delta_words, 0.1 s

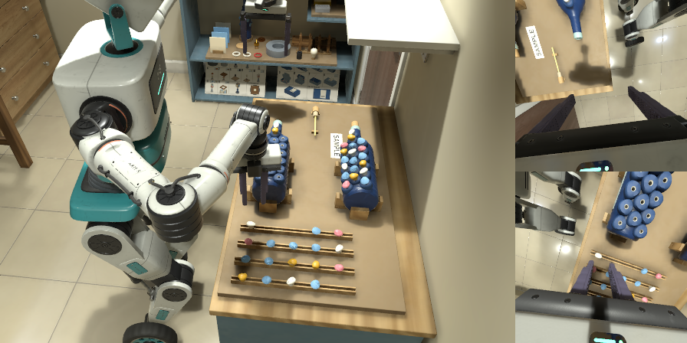R -10 838 769, 1 100 0, 100 -1 9, 36. L 26 734 1360, 0 100 0, -99 0 11, 128. Base. Camera 988, 0 69 72, 100 0 0

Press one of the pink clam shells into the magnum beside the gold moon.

R left 11 down 32 near 43 ccw 2 L right 0 tipaway 0 B500500500
